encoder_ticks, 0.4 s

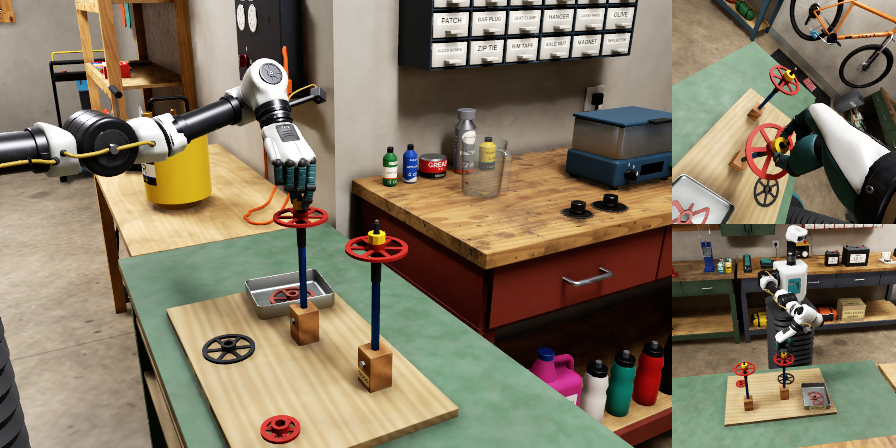R joints 82 -9 21 -40 -108 94, 655 -240 305, 0 0 -100, -10 -100 0, 11, tips 13 29 124, 16 65 125, 7 45 63, -11 43 56, -22 42 51. Torso joints 332. Base. Camera 129 -1136 650, 52 78 -35, 83 -56 -1
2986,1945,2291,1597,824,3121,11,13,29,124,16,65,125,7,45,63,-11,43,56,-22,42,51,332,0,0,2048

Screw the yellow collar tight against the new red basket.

3000,1946,2265,1602,830,3131,0,19,46,119,18,50,120,7,45,63,-11,43,56,-21,42,51,332,0,0,2048
